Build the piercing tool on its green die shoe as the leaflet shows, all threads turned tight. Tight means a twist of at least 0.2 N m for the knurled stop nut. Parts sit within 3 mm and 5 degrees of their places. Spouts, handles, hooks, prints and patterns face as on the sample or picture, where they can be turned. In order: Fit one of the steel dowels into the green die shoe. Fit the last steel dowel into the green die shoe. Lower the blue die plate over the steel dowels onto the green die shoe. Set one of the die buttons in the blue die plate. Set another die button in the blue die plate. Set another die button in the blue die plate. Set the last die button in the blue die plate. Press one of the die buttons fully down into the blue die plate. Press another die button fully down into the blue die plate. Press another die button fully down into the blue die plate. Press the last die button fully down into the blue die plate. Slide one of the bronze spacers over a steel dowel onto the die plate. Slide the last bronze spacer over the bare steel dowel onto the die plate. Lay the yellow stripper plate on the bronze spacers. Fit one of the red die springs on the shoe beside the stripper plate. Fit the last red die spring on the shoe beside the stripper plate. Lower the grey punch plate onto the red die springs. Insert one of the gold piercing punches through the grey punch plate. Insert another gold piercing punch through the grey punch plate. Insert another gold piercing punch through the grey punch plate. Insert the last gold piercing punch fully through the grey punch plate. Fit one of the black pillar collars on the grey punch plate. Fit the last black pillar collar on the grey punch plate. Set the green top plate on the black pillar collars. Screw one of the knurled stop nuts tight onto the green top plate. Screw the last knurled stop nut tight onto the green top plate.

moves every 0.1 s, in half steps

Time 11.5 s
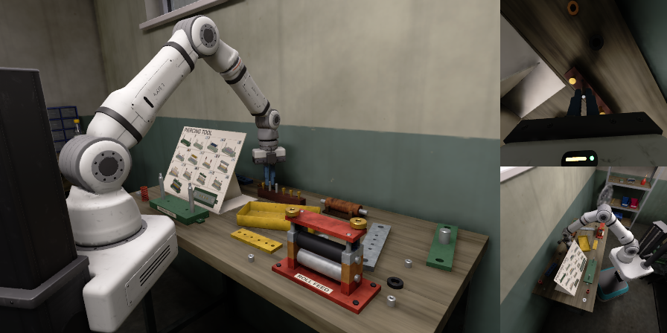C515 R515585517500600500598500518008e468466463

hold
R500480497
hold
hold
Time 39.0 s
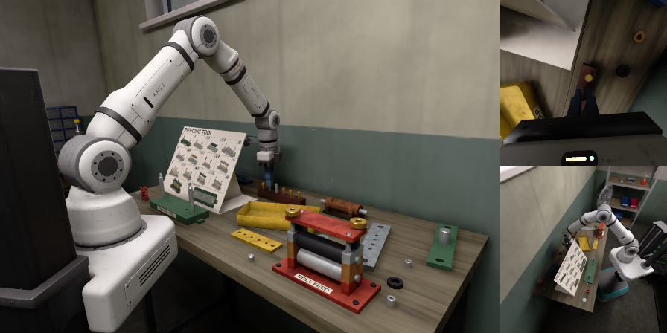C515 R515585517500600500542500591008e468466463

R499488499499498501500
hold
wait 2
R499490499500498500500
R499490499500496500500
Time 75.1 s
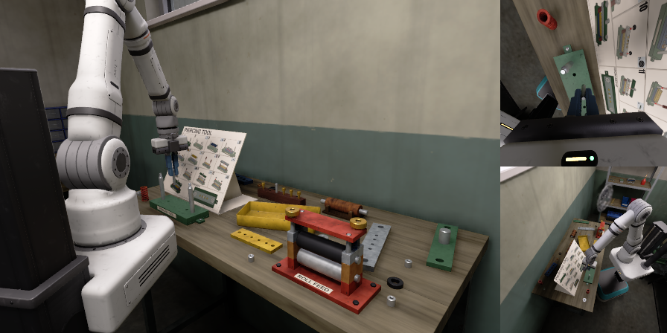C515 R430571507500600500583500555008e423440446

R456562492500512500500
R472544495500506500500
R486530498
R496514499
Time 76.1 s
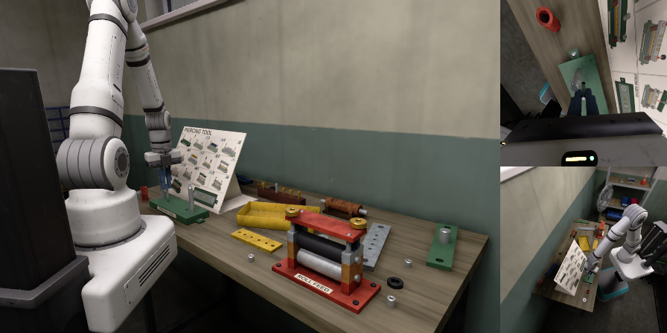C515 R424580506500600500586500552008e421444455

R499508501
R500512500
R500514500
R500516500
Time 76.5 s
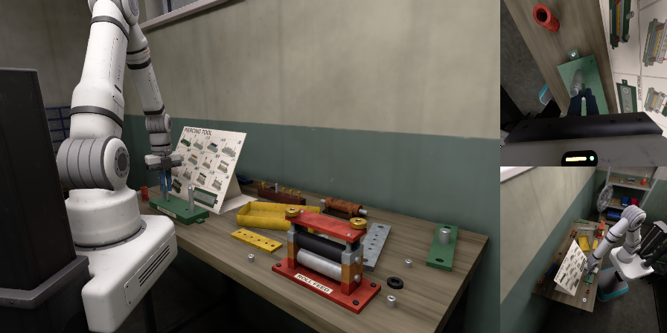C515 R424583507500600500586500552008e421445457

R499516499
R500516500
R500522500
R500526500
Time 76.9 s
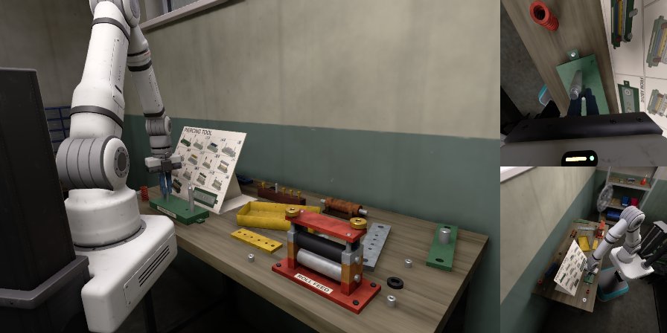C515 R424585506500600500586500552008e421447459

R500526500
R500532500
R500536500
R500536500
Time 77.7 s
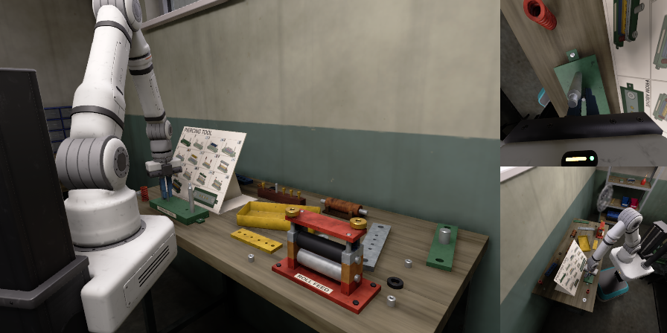C515 R424588507500600501586500552008e421448462

hold
R500516500
R500508500
R500506500
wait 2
R500504500500500500514
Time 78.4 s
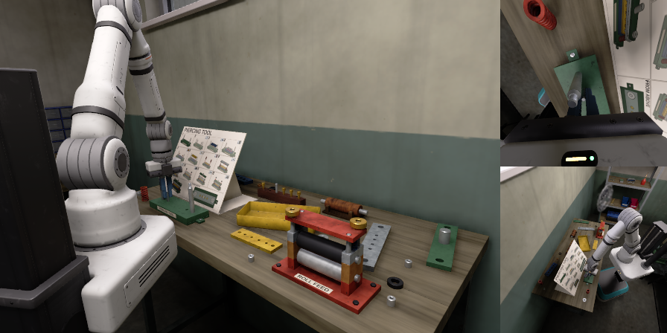C515 R424588507500600500586500552008e421448461

R500500500
hold
hold
hold
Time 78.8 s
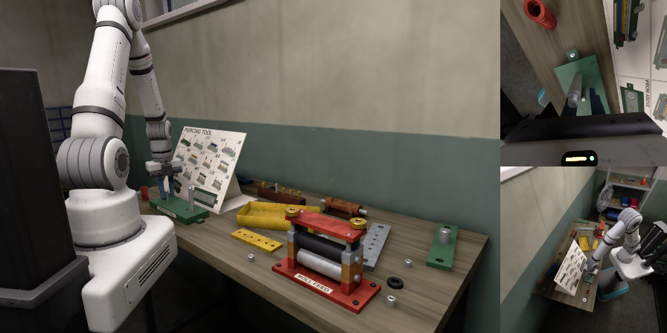C515 R424588507500600500586500552022e421448461

R500496500
R500482500
R501468499
R503462497
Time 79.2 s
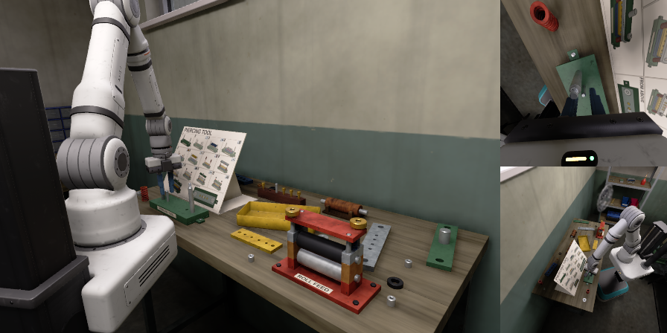C515 R424584506500600501586500552022e421446458

R508464494
R524456486
R542446479
R564442469
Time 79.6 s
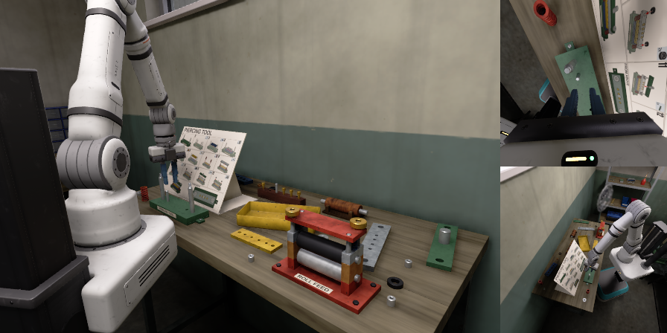C515 R431573503500600501586500552022e423441448

R581446463
R592456460
R599470458
R603482460499498499500
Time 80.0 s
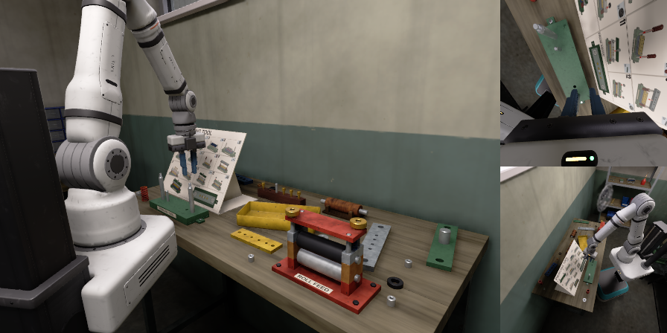C515 R451565494499600501586500552022e428437436

R605492461
R606500465
R608504469
R611508475
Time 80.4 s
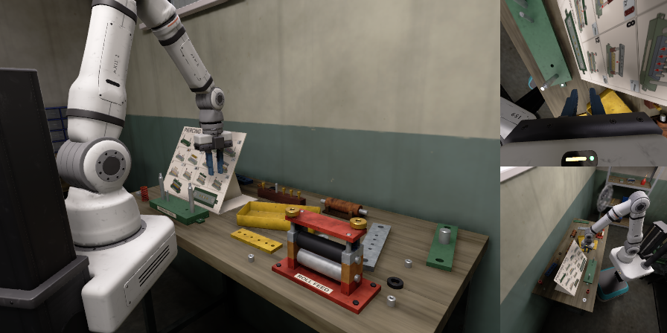C515 R473564487499600501585500552022e436438434

R611512480
R612516495499498499500
R609518509
R604522532
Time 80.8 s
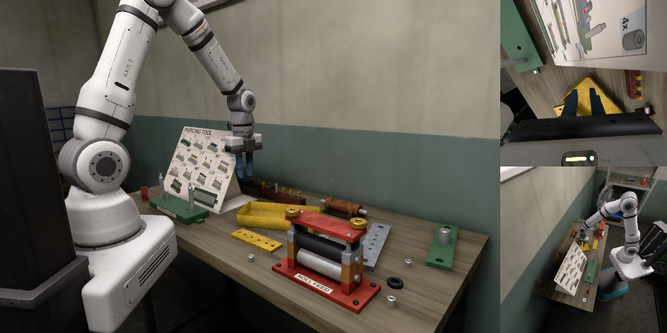C515 R497567487499600500585501553022e449443439

R598522550
R586522569
R574522579501498499500
R559520577
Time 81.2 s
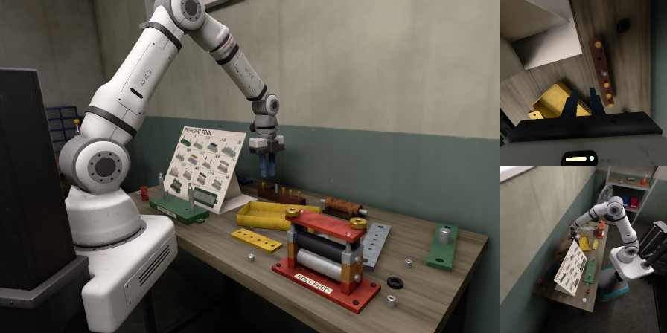C515 R514572502500600500584500554022e462453450

R546516568
R532510551
R520506532
R510502515
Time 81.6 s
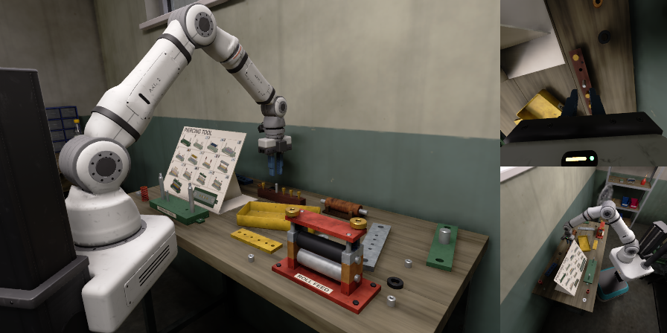C515 R521574511500600500584500554022e467461457

hold
hold
hold
R499522499
R499544499
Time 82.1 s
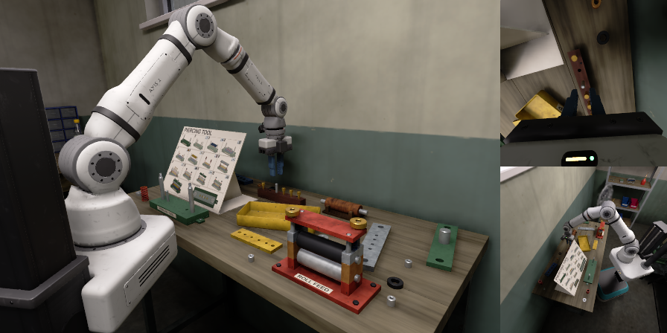C515 R521576511500600501584500554022e468462458

R499556501
R499554501
R500544500
R500532500
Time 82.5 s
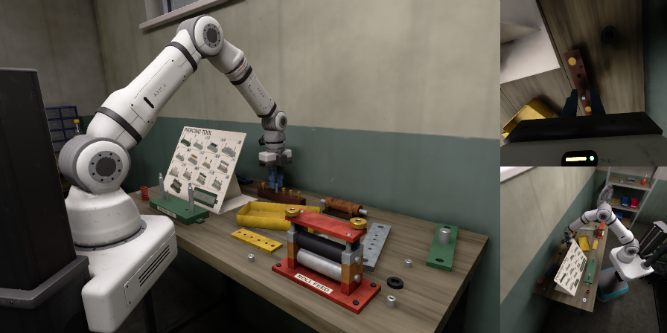C515 R520587512500600500584500554022e471467461

R500516500
R499506499
hold
hold
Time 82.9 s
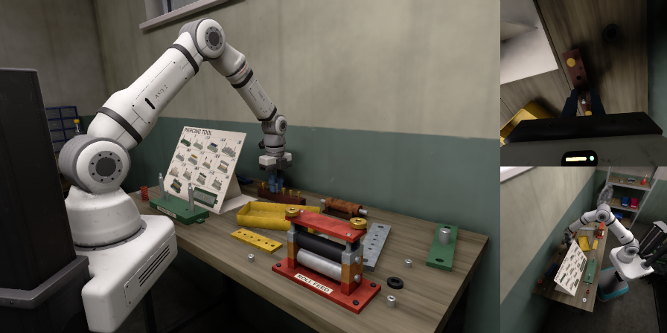C515 R520589511500600500584500554022e472468462

R500498500500500500478
hold
R500500500
hold
hold
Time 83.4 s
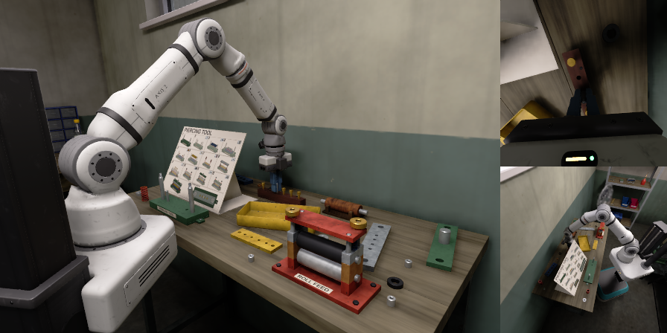C515 R520589511500600500584500554009e472468462

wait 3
R500496500
R500492500
R500488500
R500484500
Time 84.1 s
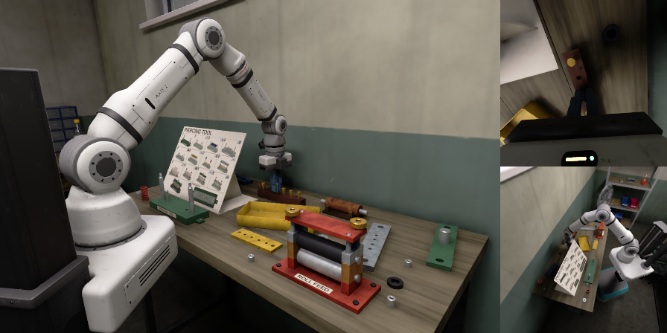C515 R520589511500600501584500554008e472468462

R500480500
R500476500
hold
hold
hold
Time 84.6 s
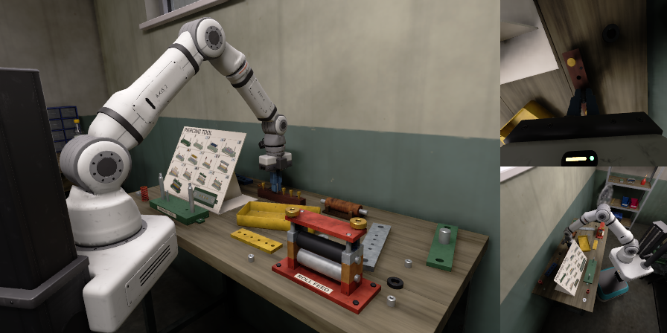C515 R520589511500600500584500554008e472468462

hold
hold
hold
R501478499
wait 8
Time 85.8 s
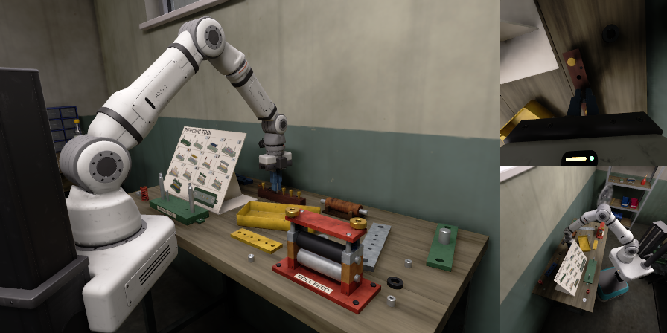C515 R520588511500600500584500554008e471467461

hold
hold
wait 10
R499484499
hold
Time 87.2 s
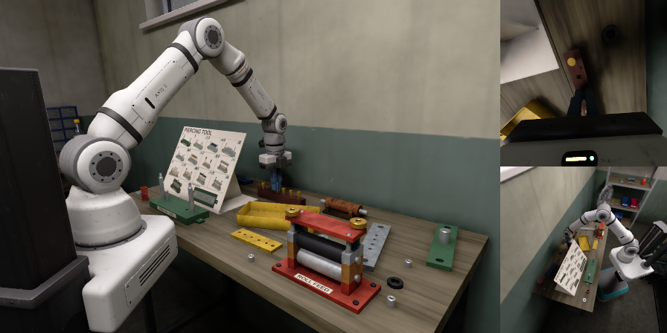C515 R520588511500600500584500554008e471467461

hold
R499482499
hold
hold
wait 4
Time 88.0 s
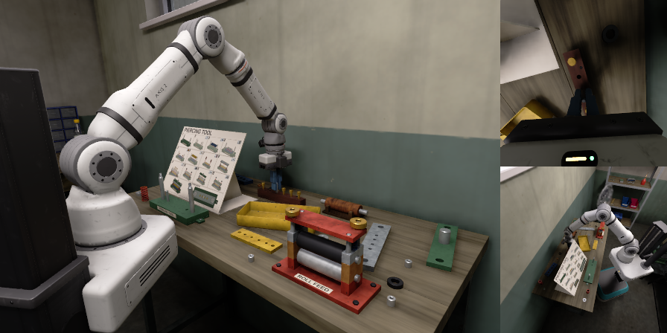C515 R520588511500600501584500554008e471467461

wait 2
R500484497
hold
R500482497
hold
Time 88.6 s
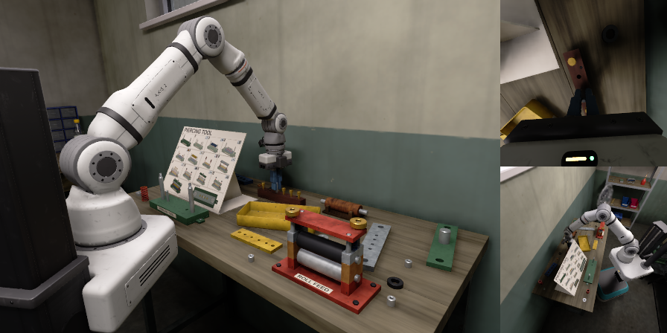C515 R520587511500600500584500554008e471467461

hold
hold
hold
hold
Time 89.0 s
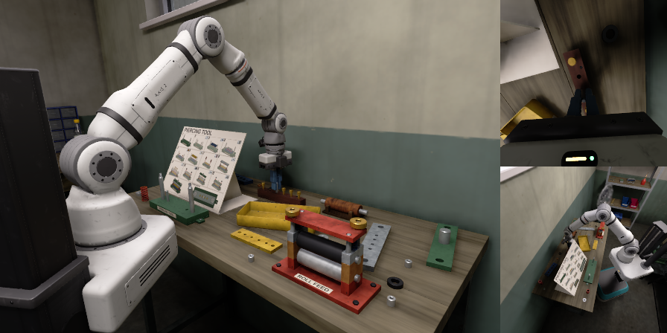C515 R520587511500600500584500554008e471467461

hold
hold
hold
R499484499500498500500
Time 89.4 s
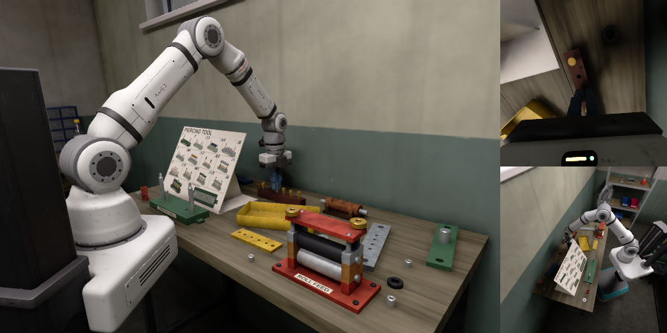C515 R520587511500600500584500554008e471467461

hold
R499484499500498500500
hold
hold
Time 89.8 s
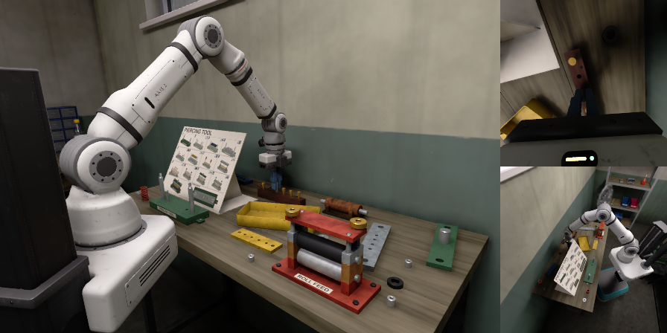C515 R520587511500600501584500555008e471467461

hold
hold
R499484499500498500500
hold
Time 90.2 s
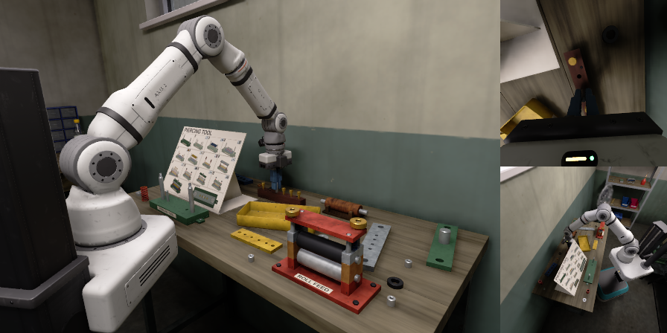C515 R520587511500600501584500555008e471467461

hold
hold
hold
R500484497499498499500
hold
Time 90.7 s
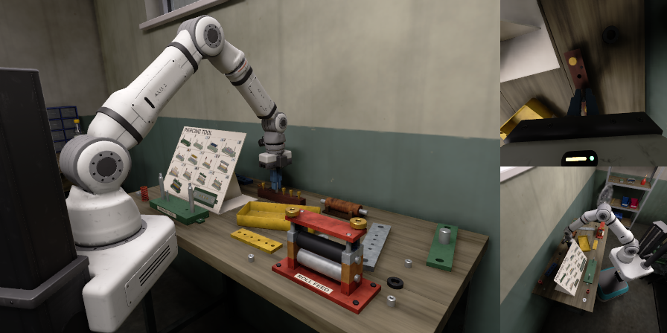C515 R520587511500600500583500555008e471467461

R500484497500498500500
R500484497500498500500
hold
R500484497500498500500
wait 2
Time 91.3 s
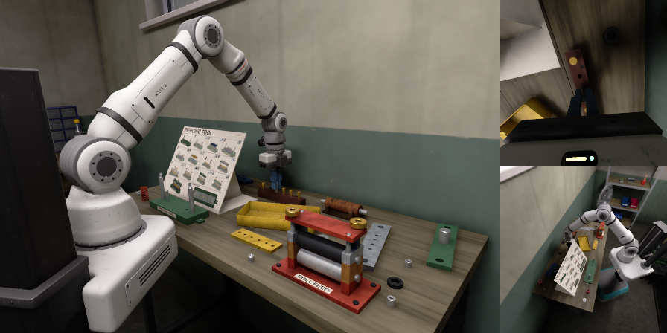C515 R520587511500600500582500557008e471467461

hold
R499484499500498500500
hold
R499484499500496500500
hold
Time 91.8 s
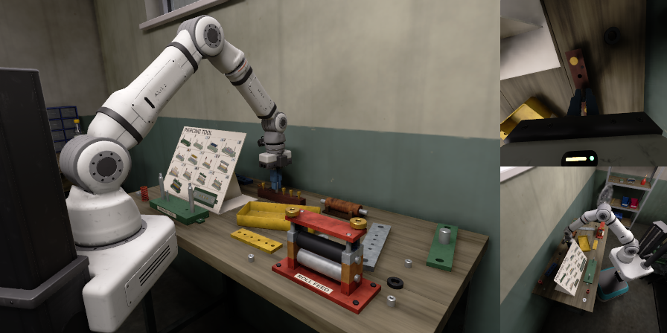C515 R520587511500600500581500558008e471467461

R499486499500496500500
hold
hold
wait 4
R499486499500498500500
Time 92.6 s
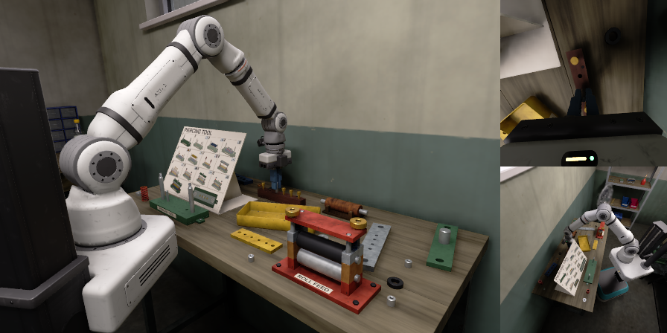C515 R520587511500600500581500559008e471467461

R499486499500496500500
hold
hold
R499488499500498500500
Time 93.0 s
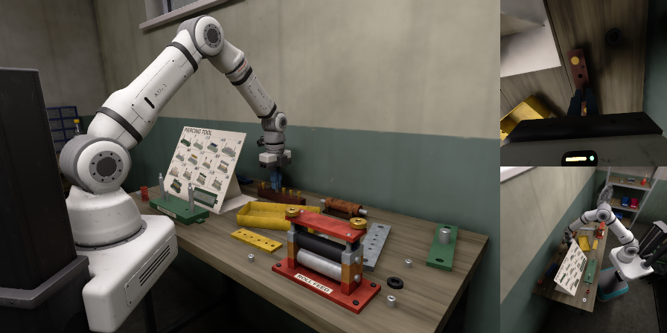C515 R520587511500600500580500560008e471467461

R499488499500496500500
hold
hold
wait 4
R500486497500498500500
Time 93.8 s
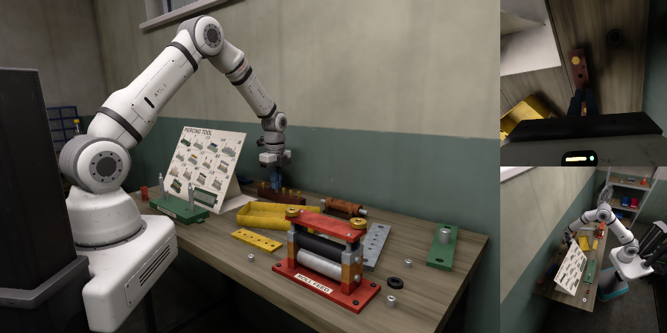C515 R520587511500600500579500561008e471467461

R500486497500496500500
hold
hold
R500486497500498500500
hold
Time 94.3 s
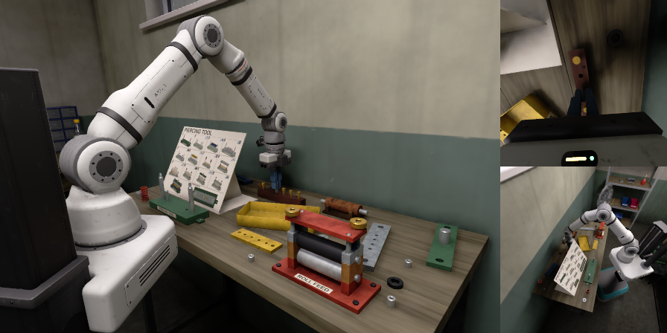C515 R520587511500600500578500563008e471467461

hold
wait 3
R499486499500498500500
R499486499500496500500
hold
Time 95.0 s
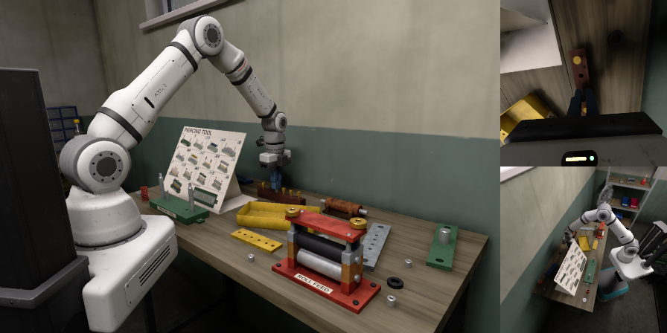C515 R520586511500600500577500564008e471467461

hold
R499486499500498500500
R499486499500496500500
hold
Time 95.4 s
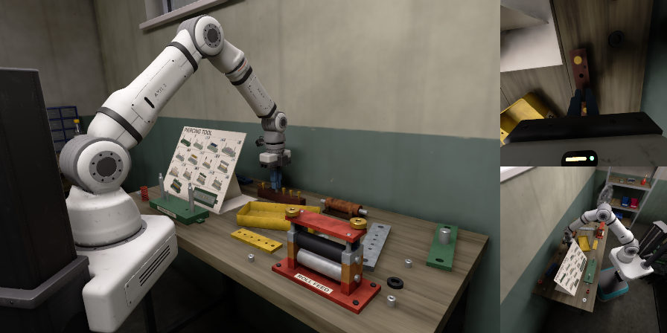C515 R520586511500600500576500565008e471467461

hold
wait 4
R497486497500498500500
R497488497500496500500
hold
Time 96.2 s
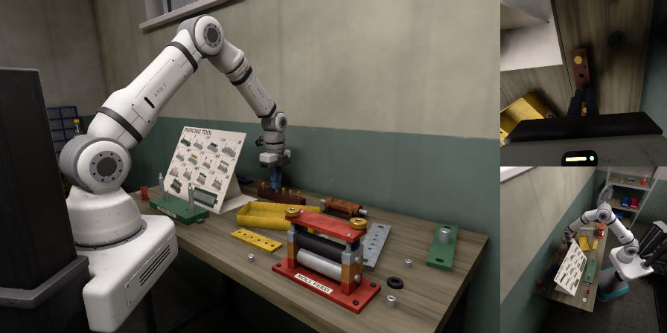C515 R520586511500600501575500566008e471466461

R499488499500496500500
hold
hold
hold
hold
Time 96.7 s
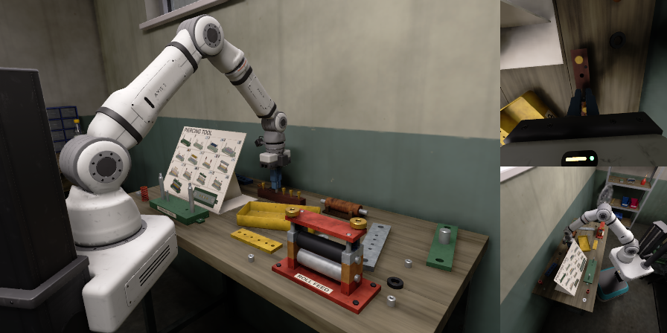C515 R520586511500600501574500567008e471466461

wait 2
R499488499500498500500
hold
R500486497500496500500
hold
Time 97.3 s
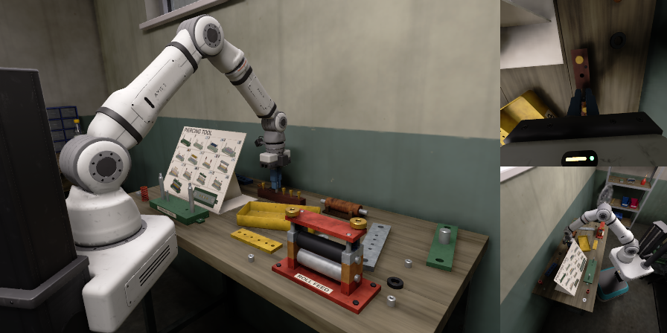C515 R520586511500600500573500568008e471466461

R500486497500496500500
hold
hold
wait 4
R499486499499498499500
